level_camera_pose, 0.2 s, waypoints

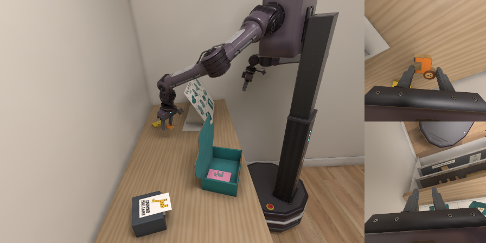R 390 532 1308, -25 97 7, -27 0 -96, 30. L -155 566 951, -19 97 15, -65 -1 -76, 50. Base. Camera 1494, -6 50 86, 99 11 0
R598633577475597507473500404030 L461642488481597515435499424050 B500500500

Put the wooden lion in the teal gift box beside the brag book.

L469641481479597512447499415042
